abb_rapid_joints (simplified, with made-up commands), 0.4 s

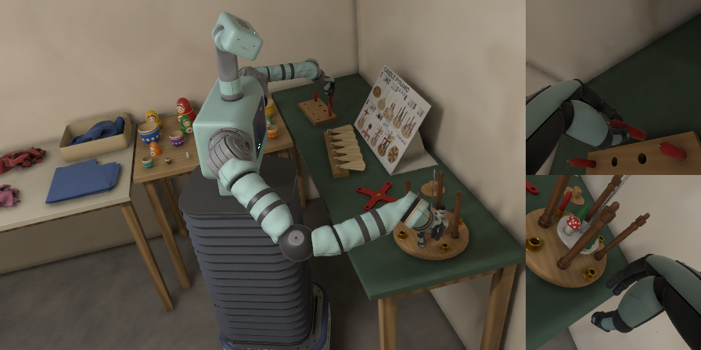R joints 45 50 -28 79 96 -77 -3, 574 -272 942, -1 0 -100, 72 70 0, 35, tips 12 15 104, 18 63 106, 4 63 105. L joints -31 66 29 86 65 -56 52, 260 735 907, 3 4 -100, -63 -78 -5, 3, tips 13 -27 105, 13 -48 106, 5 -37 55. Torso joints 297. Base. Camera 417 -1263 1897, -22 79 -57, 97 16 -16
T_ROB_R: MoveAbsJ [44.7,49.8,-28.1,79.0,96.4,-76.6,-2.8], v10, fine, tool0;
T_ROB_R: g_MoveTo 35.5;
T_ROB_R: Set_thumb [12.5,15.0,104.3];
T_ROB_R: Set_index [18.3,63.1,105.7];
T_ROB_R: Set_middle [3.8,63.0,105.1];
T_ROB_L: MoveAbsJ [-31.0,65.6,28.8,85.6,65.0,-56.2,51.6], v10, fine, tool0;
T_ROB_L: g_MoveTo 3.1;
T_ROB_L: Set_thumb [12.5,-26.7,104.6];
T_ROB_L: Set_index [13.3,-47.8,105.7];
T_ROB_L: Set_middle [5.3,-37.1,55.1];
Set_torso [297.2];
Set_base [0.0,0.0,0.0];

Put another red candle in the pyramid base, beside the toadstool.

T_ROB_R: g_MoveTo 35.1;
T_ROB_R: Set_thumb [12.5,15.1,104.3];
T_ROB_R: Set_index [18.2,63.1,105.6];
T_ROB_R: Set_middle [3.8,63.1,105.0];
T_ROB_L: MoveAbsJ [-27.7,67.4,25.6,99.0,64.7,-63.7,58.1], v300, fine, tool0;
T_ROB_L: g_MoveTo 0.0;
T_ROB_L: Set_thumb [13.9,-38.1,101.4];
T_ROB_L: Set_index [15.1,-36.0,101.6];
T_ROB_L: Set_middle [5.3,-38.1,52.4];
Set_base [-0.1,0.1,0.0];
